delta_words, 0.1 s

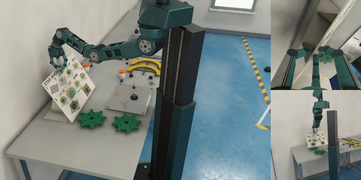R -453 801 1418, 8 100 -2, 97 -9 -21, 18, tips 0 -18 152, 15 8 152, -15 9 152. Base. Camera 1053, 1 56 83, 100 -2 0

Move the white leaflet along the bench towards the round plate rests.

R left 7 down 4 away 1 tipaway 0 open 1t500500500i500500500m500500500 B500500500
